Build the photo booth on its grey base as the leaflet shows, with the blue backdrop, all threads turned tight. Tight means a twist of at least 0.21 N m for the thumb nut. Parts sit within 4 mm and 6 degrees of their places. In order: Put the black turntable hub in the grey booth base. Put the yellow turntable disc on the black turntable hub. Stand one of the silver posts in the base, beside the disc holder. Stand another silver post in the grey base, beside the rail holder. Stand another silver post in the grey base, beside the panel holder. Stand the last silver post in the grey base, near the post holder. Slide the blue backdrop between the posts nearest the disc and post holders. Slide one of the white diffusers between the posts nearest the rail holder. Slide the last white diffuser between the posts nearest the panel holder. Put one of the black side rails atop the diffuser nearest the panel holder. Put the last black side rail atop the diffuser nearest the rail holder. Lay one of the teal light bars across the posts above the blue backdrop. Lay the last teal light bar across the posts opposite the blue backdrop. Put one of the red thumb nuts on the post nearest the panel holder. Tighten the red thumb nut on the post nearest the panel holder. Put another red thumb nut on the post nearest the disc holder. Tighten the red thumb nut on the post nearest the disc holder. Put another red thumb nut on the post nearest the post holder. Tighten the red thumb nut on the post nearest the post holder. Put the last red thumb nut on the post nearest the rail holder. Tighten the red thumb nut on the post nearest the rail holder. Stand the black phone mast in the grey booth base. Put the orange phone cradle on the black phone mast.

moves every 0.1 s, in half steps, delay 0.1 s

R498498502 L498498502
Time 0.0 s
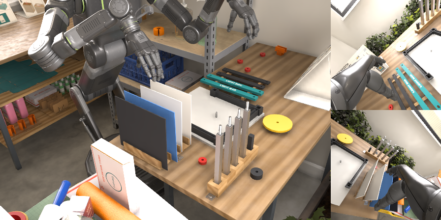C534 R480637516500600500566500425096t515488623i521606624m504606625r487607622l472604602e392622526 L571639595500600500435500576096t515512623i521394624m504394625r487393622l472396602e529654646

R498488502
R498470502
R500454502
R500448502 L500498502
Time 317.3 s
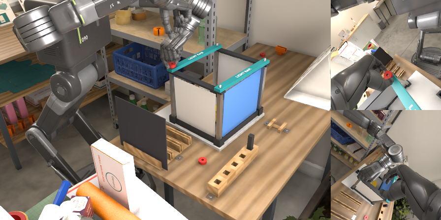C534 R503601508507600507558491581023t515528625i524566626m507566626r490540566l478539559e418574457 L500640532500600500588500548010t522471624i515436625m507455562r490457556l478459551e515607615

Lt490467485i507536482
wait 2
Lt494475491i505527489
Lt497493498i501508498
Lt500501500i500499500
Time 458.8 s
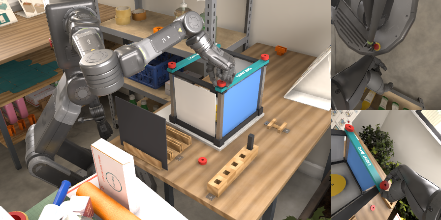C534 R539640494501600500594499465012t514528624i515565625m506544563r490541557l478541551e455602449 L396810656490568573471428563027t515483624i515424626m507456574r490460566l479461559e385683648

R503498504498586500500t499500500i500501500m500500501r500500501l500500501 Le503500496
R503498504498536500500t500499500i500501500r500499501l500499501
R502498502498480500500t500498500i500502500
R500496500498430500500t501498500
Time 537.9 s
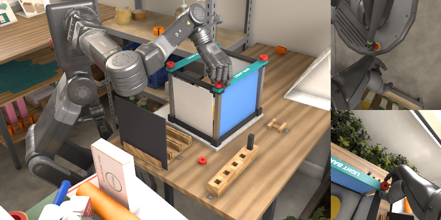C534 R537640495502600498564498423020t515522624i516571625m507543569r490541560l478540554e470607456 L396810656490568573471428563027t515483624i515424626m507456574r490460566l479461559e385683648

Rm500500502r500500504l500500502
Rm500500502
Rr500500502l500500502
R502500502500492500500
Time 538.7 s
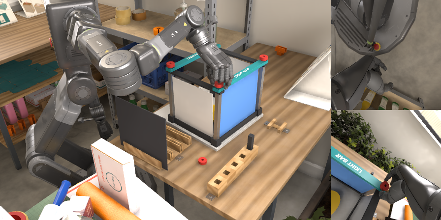C534 R537640494502600499578498437021t515522624i515572625m506543574r490540566l478540559e466606454 L396810656490568573471428563027t515483624i515424626m507456574r490460566l479461559e385683648

R500498502500420500500
R502498502500420500500
R502498502500420500500t500501500i500499500
R502498502500428498500t500504500i500496500r500500499l500500499
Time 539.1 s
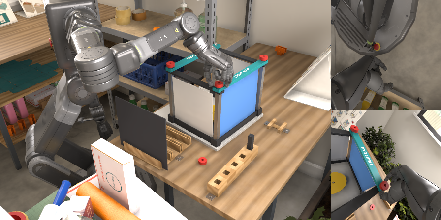C534 R537640494502600499599498486021t515522624i515572625m506543574r490540566l479539560e452599448 L395810656490568573471428563027t515483624i515424626m507456574r490460566l479461559e385683648

R502498502502442498500t500501500i500499500r499500500l500501500
R504498503502464498500t500505499i500495499r500500499
Rt500499500i500501500r500500501
Rr501500500
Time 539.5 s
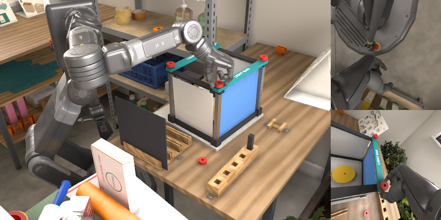C534 R537640494503600501598497520016t515525624i515568625m506543574r490540566l479539560e446596447 L396810656490568573471428563027t515483624i515424626m507456574r490460566l479461559e385683648

Rr500499500l500499500
Rr499500500
Rt500504500i500496500
hold
Ri500495500
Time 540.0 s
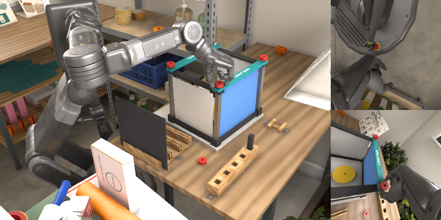C534 R537640494503600501598497520016t515525624i516569625m506543574r490540566l478539560e446596447 L396810656490568573471428563027t515483624i515424626m507456574r490460566l479461559e385683648

Rt500498500i500495500r501500500
R502498502i500495500
Rt501511498i501489497m500500499r500500499l501501499
Rt502526493i503477491m500500497r500500497l501500497
Rt504537486i506468484l501500497
Rm500500497r500500497l501500497
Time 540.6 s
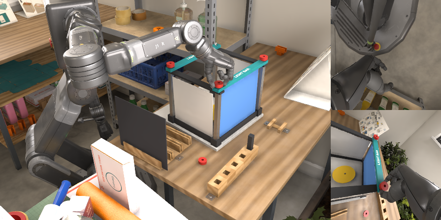C534 R537640494503600501598497520012t515526624i515563625m506544573r490540565l479539559e446596447 L396810656490568573471428563027t515483624i515424626m507456574r490460566l479461559e385683648

Rt504537485i507467483m500500497r500500497l501500497
Rm500500497r500500497
Rm500500497r500500497l500500498
hold
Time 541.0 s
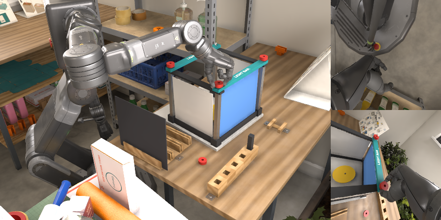C534 R537640494503600501598497520011t516527624i515563625m506544569r490540561l480539555e446596447 L396810656490568573471428563027t515483624i515424626m507456574r490460566l479461559e385683648

Rm500500497r500501497l500501498
R502498502500512500500
R501498504500524500500m500500497
R501498504500534500500t503536484m500500497r499501499l500501499
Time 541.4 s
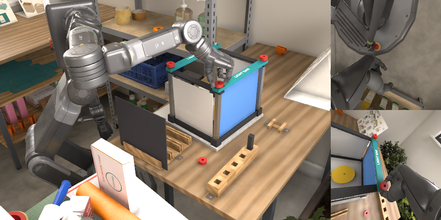C534 R537640494503600501599497515011t515527624i515563625m506544566r491541558l479540552e446596447 L396810656490568573471428563027t515483624i515424626m507456574r490460566l479461559e385683648

R501498504498536500500
R502498502498536500500
R502498502500534500500t506536485i507467484m500501499r500501499l500501499
R502498502500534500500
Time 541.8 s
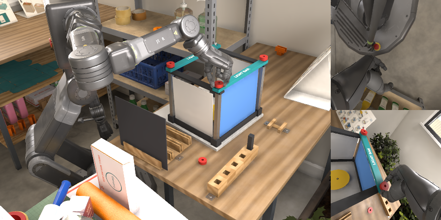C534 R537640494503600500600497492011t513527624i515563625m506544563r490541557l479541552e449597448 L396810656490568573471428563027t515483624i515424626m507456574r490460566l479461559e385683648

R502498502500536502500
R501498504500536502500
R501498504500536500500
R501498504498534500500
